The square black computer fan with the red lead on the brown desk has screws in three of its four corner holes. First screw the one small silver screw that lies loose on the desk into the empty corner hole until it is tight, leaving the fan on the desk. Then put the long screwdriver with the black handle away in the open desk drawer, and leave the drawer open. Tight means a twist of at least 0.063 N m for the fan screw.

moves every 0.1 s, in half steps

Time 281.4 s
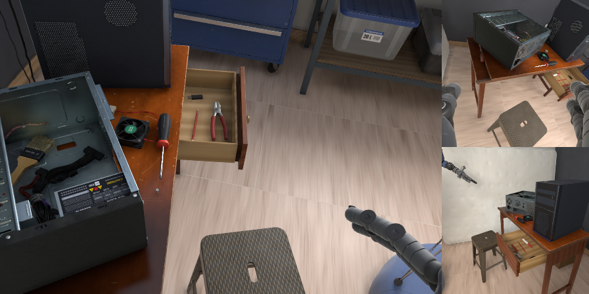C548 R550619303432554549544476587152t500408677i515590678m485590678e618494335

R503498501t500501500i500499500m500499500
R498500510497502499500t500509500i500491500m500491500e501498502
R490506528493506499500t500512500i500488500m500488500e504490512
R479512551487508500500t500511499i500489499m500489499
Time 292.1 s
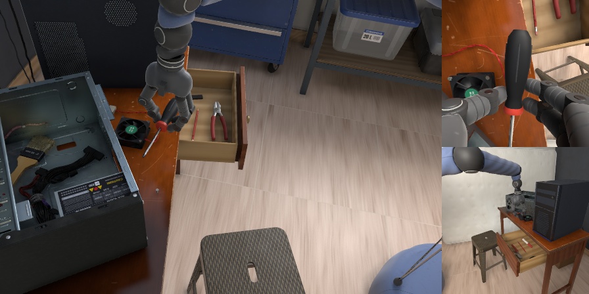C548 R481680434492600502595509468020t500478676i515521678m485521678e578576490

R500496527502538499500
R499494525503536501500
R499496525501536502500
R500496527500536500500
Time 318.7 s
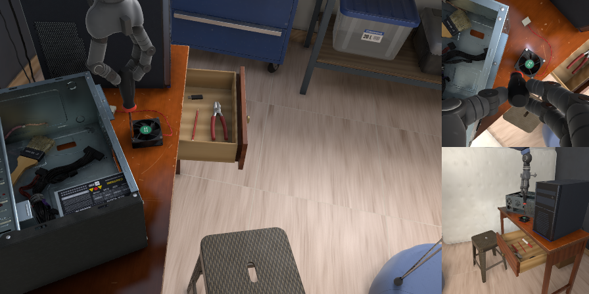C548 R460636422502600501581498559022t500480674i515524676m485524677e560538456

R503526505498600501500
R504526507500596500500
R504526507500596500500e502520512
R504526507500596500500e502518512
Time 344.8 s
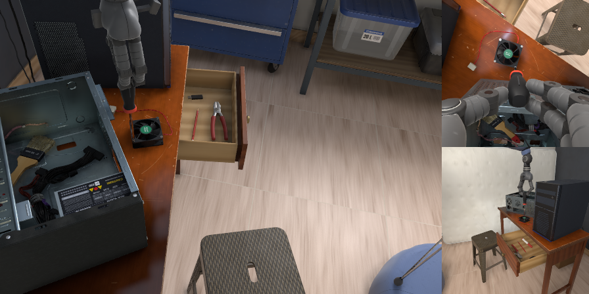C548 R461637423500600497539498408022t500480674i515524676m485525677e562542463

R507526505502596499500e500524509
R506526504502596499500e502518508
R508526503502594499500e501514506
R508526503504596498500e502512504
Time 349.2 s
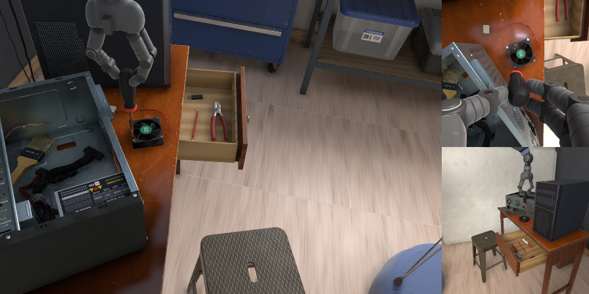C548 R461636423503600498600496495022t500480674i515524677m485525677e563525455

R503496496499406503500
R504496495501406502500
R506496495500406500500
R504496495500406500500
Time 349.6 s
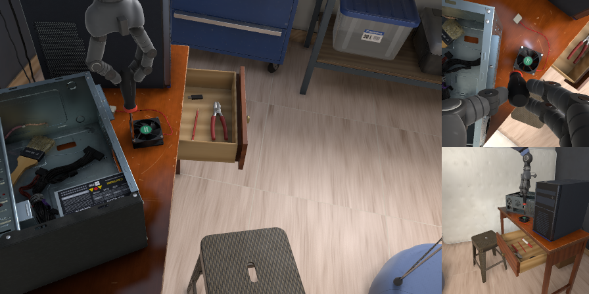C548 R461636422504600500579497561022t500480674i515524677m485525677e562525453

R505496497501404502500
R506496499501404502500
R506494499500402500500
R505494497500424500500
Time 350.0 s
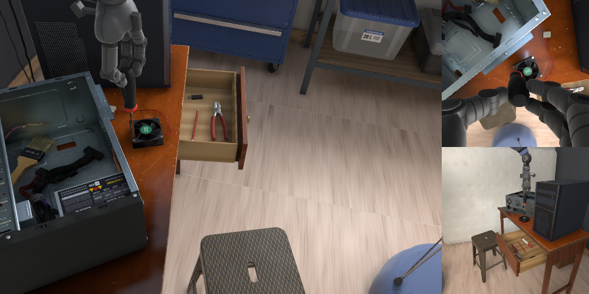C548 R461636422503600503520497598022t500480674i515524677m485525677e563524453

R504496498500464500500
hold
hold
R504494498500500500500
hold
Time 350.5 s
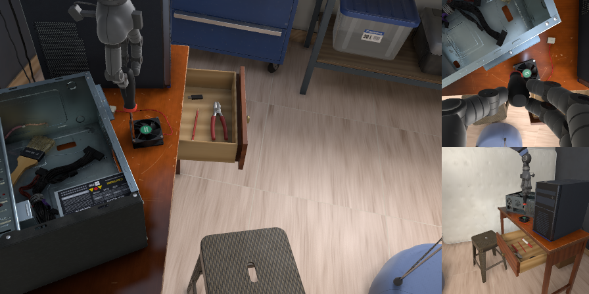C548 R461637422503600503511497599022t500480674i515524677m485525677e563524452

hold
R503498501e495522498
R503500501e489530497
R504502500e491526496
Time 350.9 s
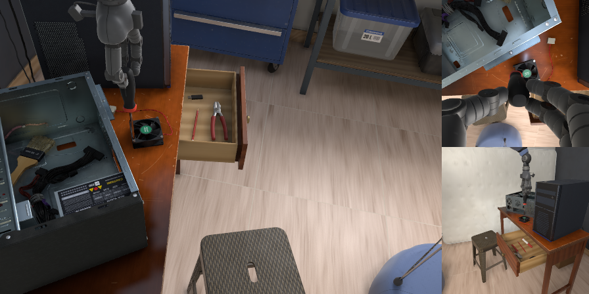C548 R461637422503600503510497599022t500480674i515524677m485525677e562526454

R504504498e493522495
R503508501
R504514503500502500500
R505522504500514500500
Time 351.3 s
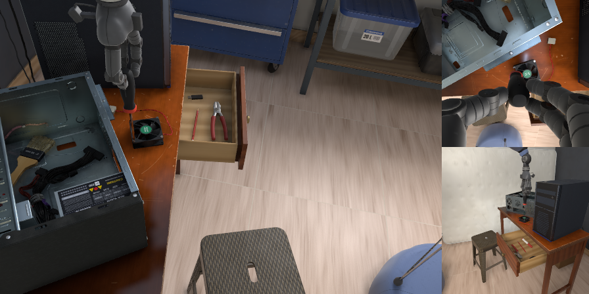C548 R461637422502600503511497599022t500480674i515525677m485525677e562528454

R505530506499530498500
R503530505497562499500
R500530504500590500500
R499530507500602500500
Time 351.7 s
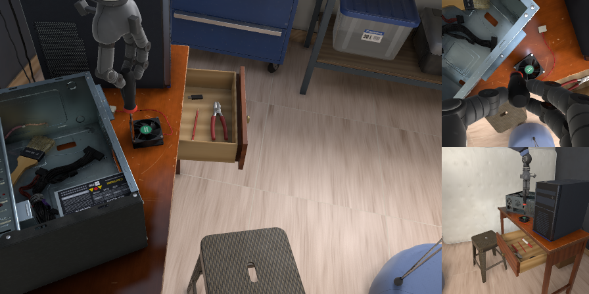C548 R461638422503600501551497586022t500480673i515524676m485525677e561532454

R501530506499602498500e496538509
R505530509497598499500e497526513
R505530506500590500500e502524517
R505530506500588500500e500530518
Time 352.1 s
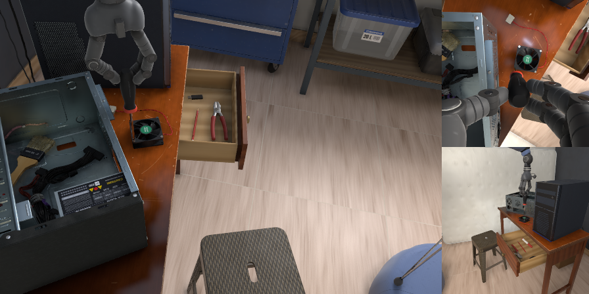C548 R461638422503600499595497532022t500480674i515524676m485525677e561535456

R505530506501592502500e503530523
R505530506501596502500
R505530506500598500500
R506530508500598500500
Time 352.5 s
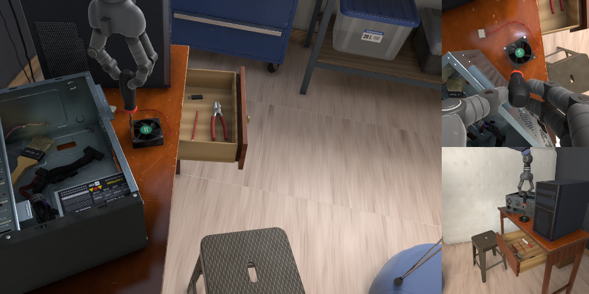C548 R461638423502600497593497463022t500480674i515524676m485525677e561539459

R506530508503598501500
R508530507503598501500e504526521
R507530505502598499500e505524518
R507530505502598499500e504526516
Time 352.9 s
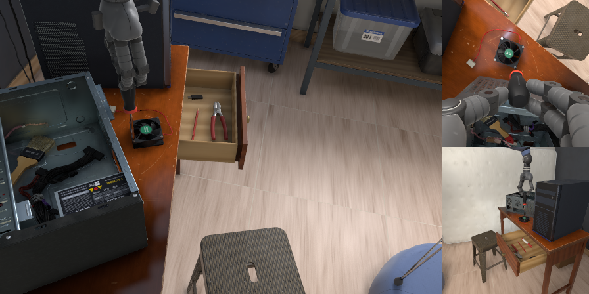C548 R461638423500600497546497411022t500480673i515524676m485525677e562542463

R507530505502598499500e503526514
R509530504502596499500e502524512
R509530504504594498500e502520508
R506530504504594498500e498516501
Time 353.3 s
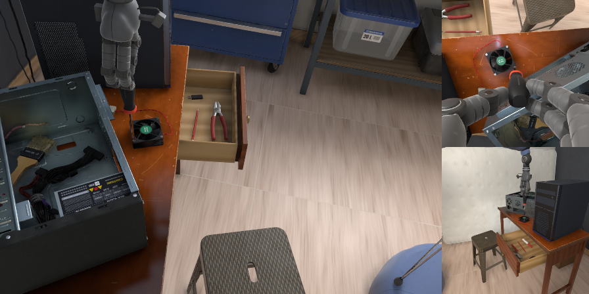C548 R462638423498600497477497403022t500480673i515524676m485525677e563544466

R506530504504594498500e497516499
R508530503502586499500e498510501
R508530503502552499500e497512499
hold
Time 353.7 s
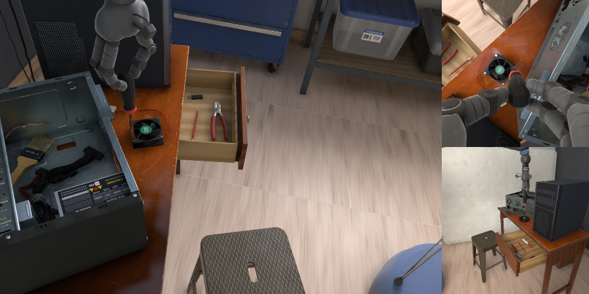C548 R462638423497600499429497430022t500480673i515525676m485525677e564544466

hold
R505530504504502498500
R505532504504510498500e496506493
R505534506501518497500e496500493
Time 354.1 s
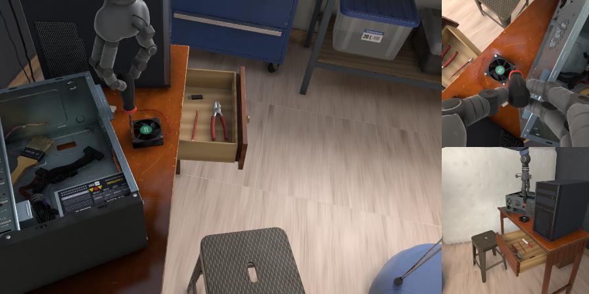C548 R462638423497600499426497433022t500480673i515525676m485525677e564543466

R505534506501522497500e496504493
R505534506504522498500
R507534505504522498500
R507534505501522497500e495508494
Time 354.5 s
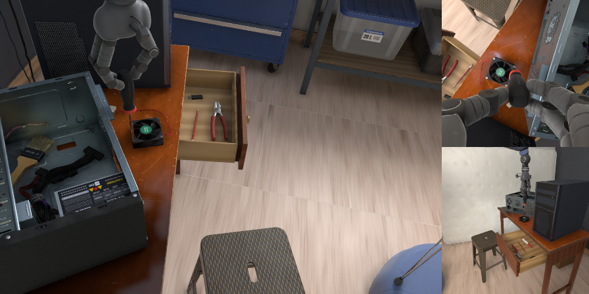C548 R462638423497600499418497443022t500481673i515525676m485525677e564542466

R505534506501522497500e495498491
R506534504503522496500e494502488
R507534505503522496500
R506524504502522499500
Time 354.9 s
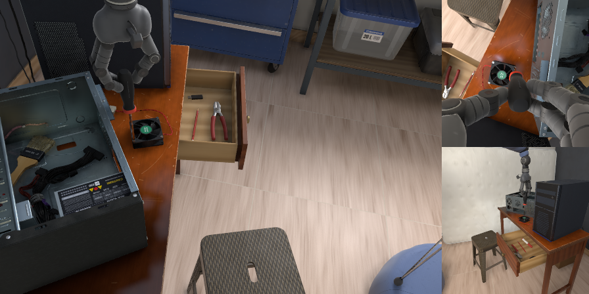C548 R462641423498600500409498458022t500480673i515525676m485525677e564541465

R508512503502522499500
R509510500501520497500
R506512499501522497500
R507512501502522499500
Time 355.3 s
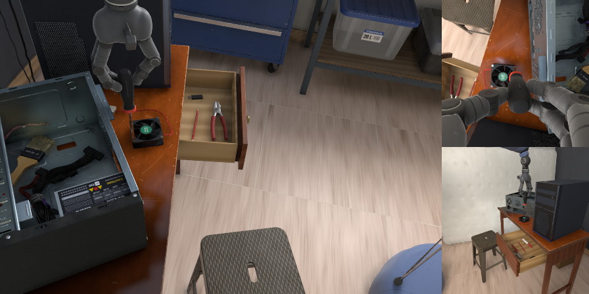C548 R462641423497600500404498473022t500480674i515524676m485525677e564542465

R507512501502522499500
R505512502501522497500
R504512503501522497500
R504512500501522497500
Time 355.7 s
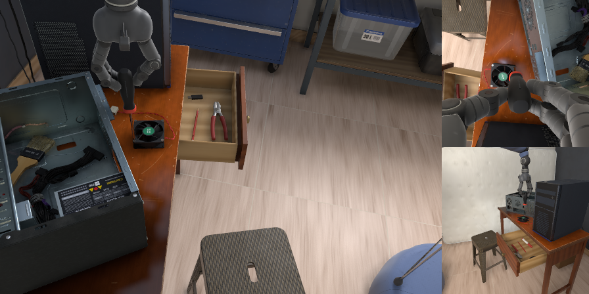C548 R462641423498600501401498488022t500480674i515525676m485525677e563542465

R504512500501522497500
R505512502502520499500e495506489
R505512502500520500500e495498489
R505512502499522498500e495494487
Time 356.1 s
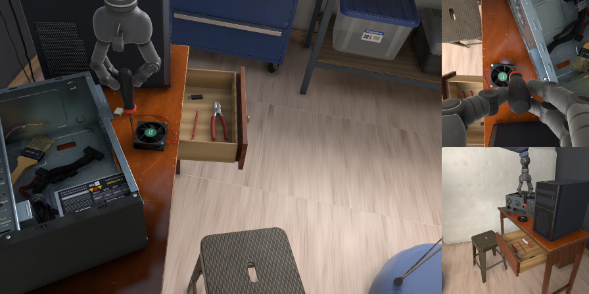C548 R462641423498600501400498503022t500480674i515525676m485525677e563542465

R504512500499522498500e492498484
R506512499501522497500
R504512500502522499500
R504512500500520500500
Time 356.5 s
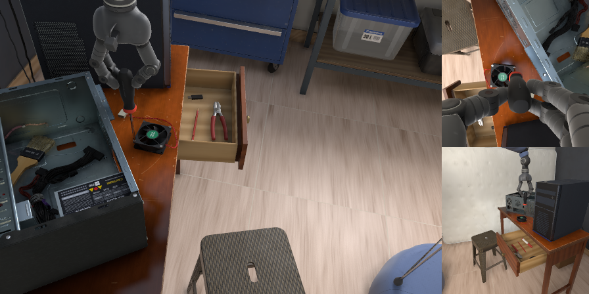C548 R462641423498600502402498519022t500480674i515525676m485525677e563540464

R505512502499514498500
hold
hold
hold
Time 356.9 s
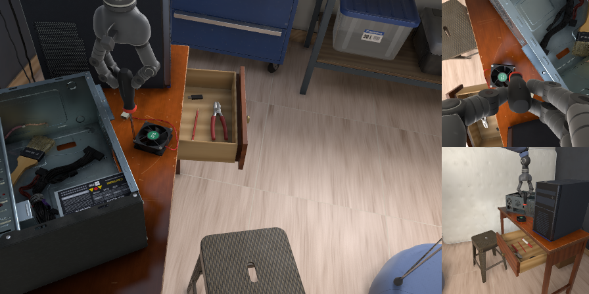C548 R462641423498600501403498525022t500480674i515525676m485525677e563541464

hold
R507520501
R510526502
R508526503502508499500
R506526504501514497500
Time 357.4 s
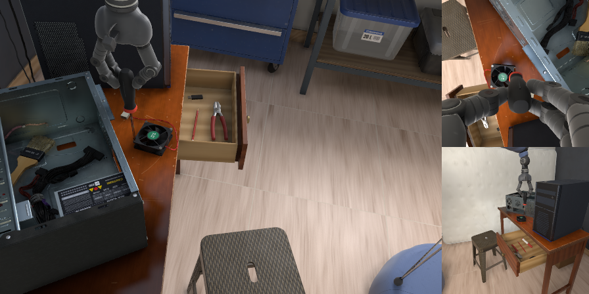C548 R463641423498600501403497525022t500480673i515524676m485525677e563541464

R505526502501518497500
R504526503499518498500
R505526502499514498500
R506526504501510497500
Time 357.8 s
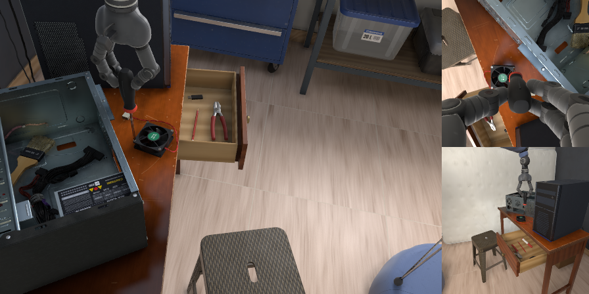C548 R463641423498600502407497537022t500480673i515525676m485525677e563542464

R506526504501506497500
R502496499500500500500
hold
R504500498
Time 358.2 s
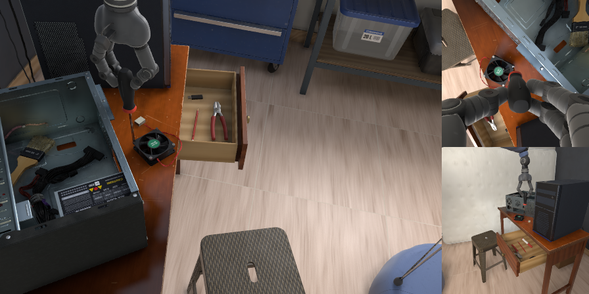C548 R462641423498600502408497538022t500480674i515524677m485525677e563542464

hold
hold
hold
R504494500
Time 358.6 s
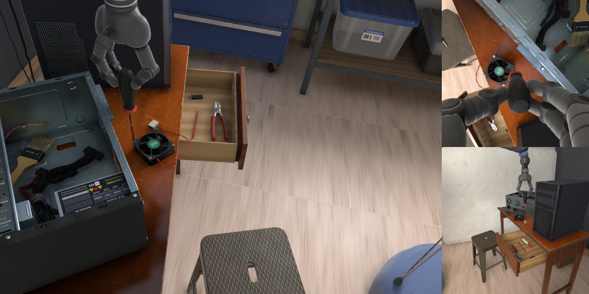C548 R462640422498600502408497538022t500480674i515524677m485525677e563542465

R504482500e495488489
R504464500e495472489
R504446498e495462489
R504448500e495464489
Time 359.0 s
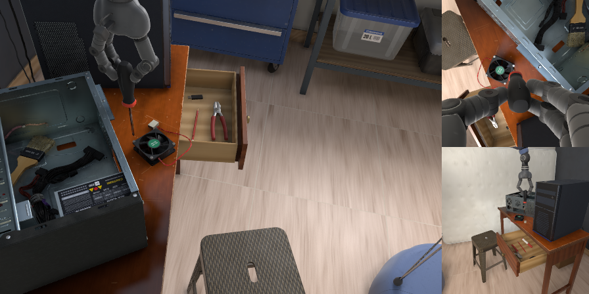C548 R462634423498600502408497538022t500480674i515524677m485525677e564536465

R504456500e494466488
R502464499e494472488
R502464499e492472488
R504458500e495464489
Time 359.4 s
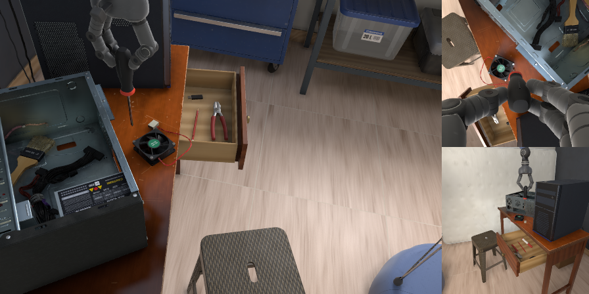C548 R462626423498600502408497538022t500480674i515524677m485525677e563528465

R504458500e495466489
R504460498e495472489
R504470498e493474490
Re492486488
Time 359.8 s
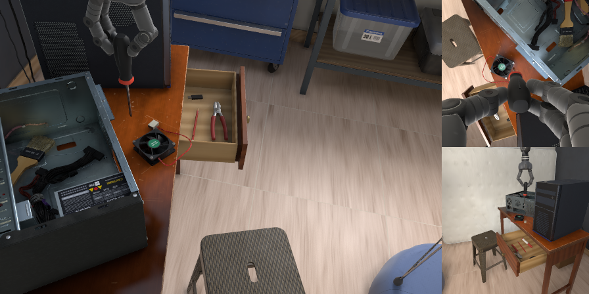C548 R462618422498600502408497538022t500480674i515524677m485525677e563520465

hold
R503498501
hold
hold
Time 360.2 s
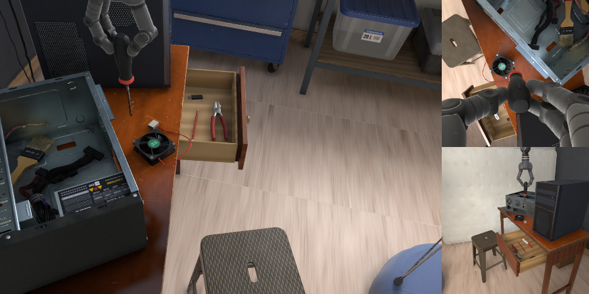C548 R462619423498600502408497538022t500480674i515524677m485525677e563519465

R504494498500460500500e494490485
R504494498502420499500
R504494498502406499500
R504496500502404499500e494490485
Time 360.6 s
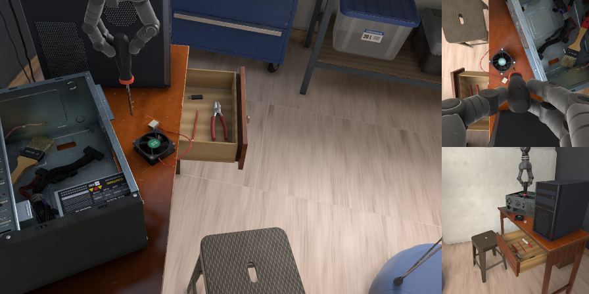C548 R462618422498600502400498492022t500480674i515524677m485525677e564517464

R504496500504404498500
R504494498504402498500
R504494500502402499500e497486486
R504496500502402499500
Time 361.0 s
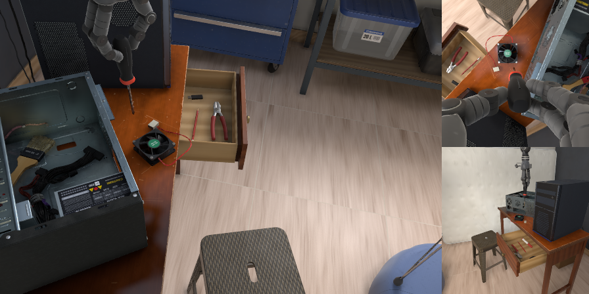C548 R462619423498600502432500427022t500480674i515524677m485525677e564513463

R504494500502402499500
R502494499502400499500e495488482
R502496499502400499500
R504494498504400500500
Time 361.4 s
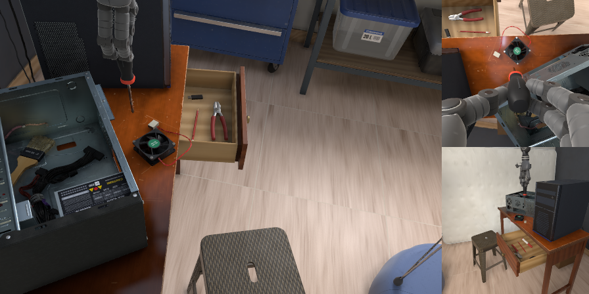C548 R462618423498600502490501401022t500480674i515524677m485525677e564509462

R504496500504400498500e496486479
R512500505504422498500
R521508514505458497500e496514500
R535522525509480495500e494534510
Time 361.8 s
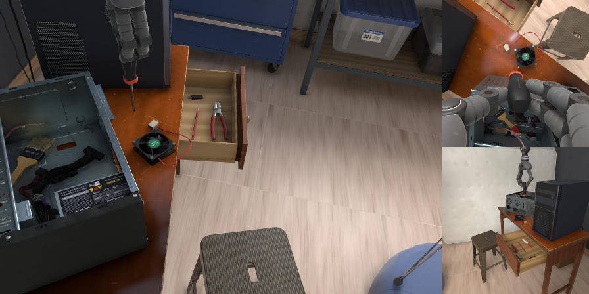C548 R464620424498600504552504415022t500480674i515524677m485525677e565507462

R545534535512480492500e497532511
R554540540513476491500
R560540543515474490500
R565542543517474489500
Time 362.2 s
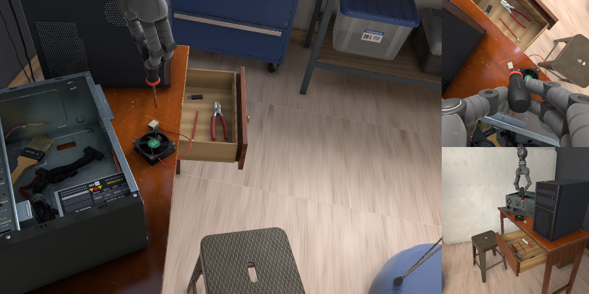C548 R475629433503599513567508426022t500480674i515524677m485525677e566511468

R564544541517474489500
R567548542517474489500
R568548544517474489500e506534524
R565550548517472489500e505534522
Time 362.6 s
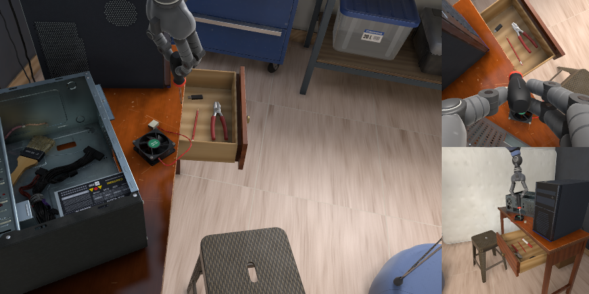C548 R489640442507596527581511442022t500480674i515524677m485525677e568515473

R561552552517472489500e502526512
R550550553517472489500
R542552559517470489500
R536554565519470488500
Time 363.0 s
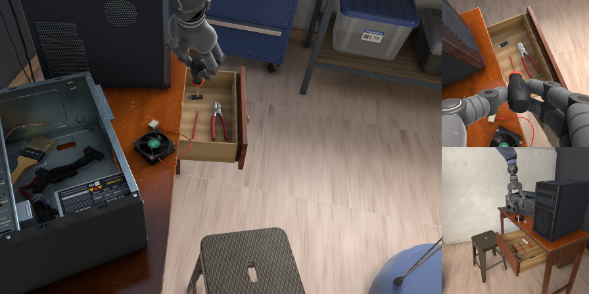C548 R498650453507592538591510460022t500480674i515524677m485525677e570520477

R529556569519470488500
R525554570519470488500
R526556572518470491500
R525558570516472492500e507558523
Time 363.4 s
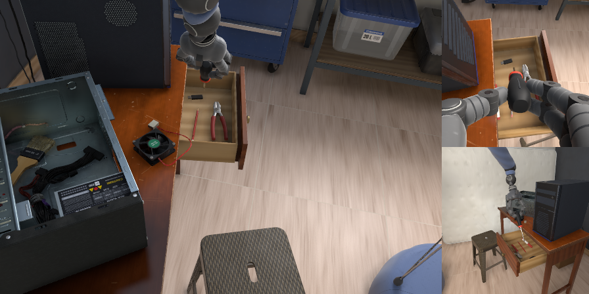C548 R505665471504584554599505486022t500480674i515524677m485525677e570527479

R523558567512478494500e511558526
R520558564509484495500e506550517
R511556557505490497500e506554517
R506556551504496498500e509558518
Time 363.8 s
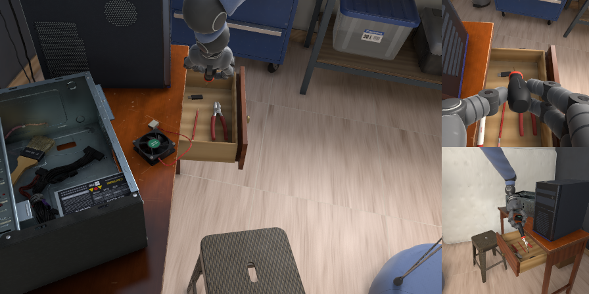C548 R508678485501580560600500498022t500480674i515524677m485525677e572539484

R506560551e514560518
R504550543e507542510
R503536532e505530504
R500518518499498503500e505522506
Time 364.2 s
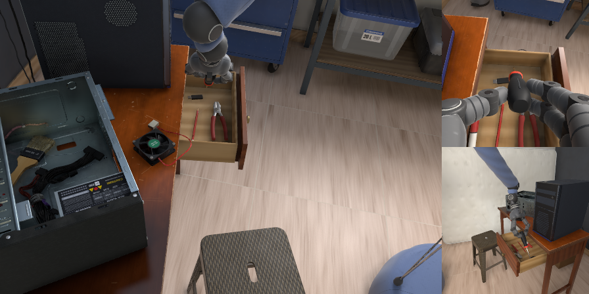C548 R508690494501580560600500499022t500480674i515524677m485525677e574548487

R504504507
hold
hold
R503496501
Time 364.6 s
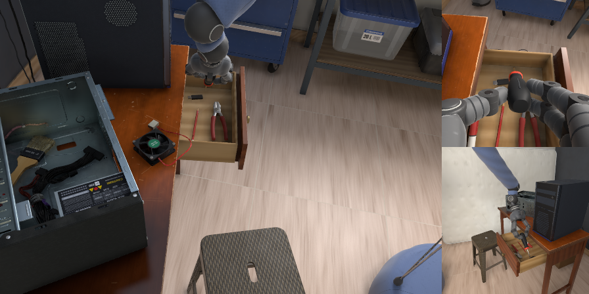C548 R508691495500580560600500499022t500480674i515524677m485525677e575549488

R501498511t500524489i500479492m500478492
R503502519t500518493i500483495m500482495
R503508514t500514495i500487496m500486496
R504514507t500511497i500489498m500489497
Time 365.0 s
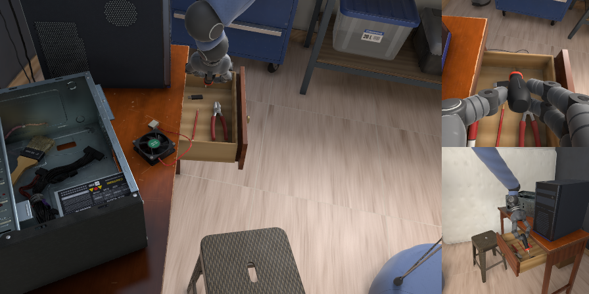C548 R508692497500580560600500500023t500479674i515524677m485525677e576549489

R504524507t500510497i500491498m500490497e495524489
R502532508500500500500t500508498m500491498e495530489
R504536503491500500500t500508498i500492498m500492498
R503532487482500500500t500507498i500493498
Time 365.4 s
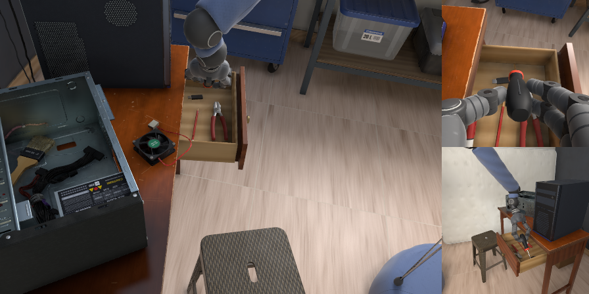C548 R508696496500580560600500500024t500478675i515525677m485525677e575553488

R505528484478500500500m500493499
R506530481476498501500i500494499
R504532482474498502500t500507498i500495500m500493498e524516528
R502534483474500502500e522518525
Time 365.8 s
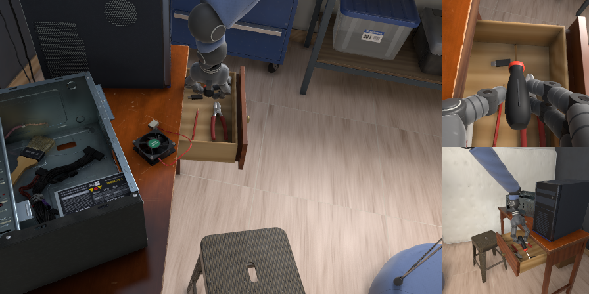C548 R508704491500590544600500500026t500477676i515524676m485526679e579554493

R499536485473500505500
R495536487472500507500
R492540488474498507500
R491540491474498507500i500493498
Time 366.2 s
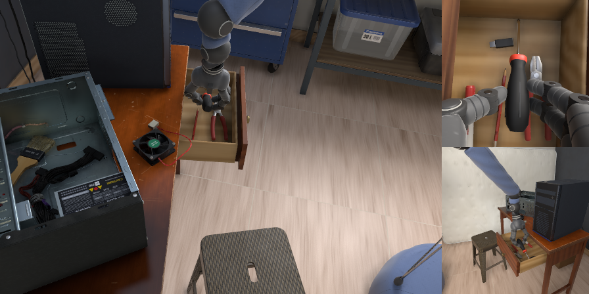C548 R508711488496596529600505499026t500478676i515525677m485527679e584555499

R491534491480500506500
R493524495488500504500
R498510496
hold
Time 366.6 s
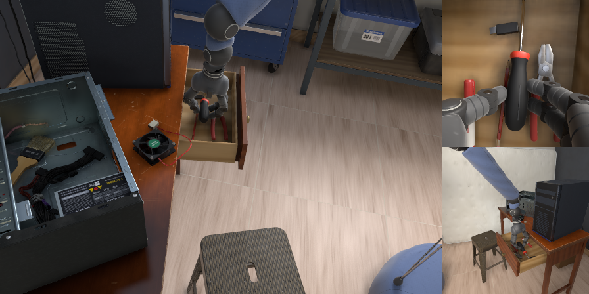C548 R506718486490598518599510499026t500477676i515525677m485527679e586556501

hold
R499500498
R499504498
R502494499500500500500
